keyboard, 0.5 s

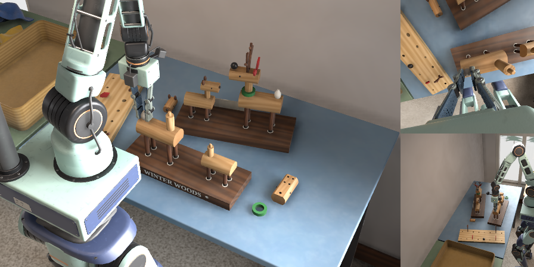R -183 1026 1202, 0 100 -1, 87 0 -49, 19. Base. Camera 1208, -1 68 73, 100 2 0

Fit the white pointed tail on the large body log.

> f5 x19
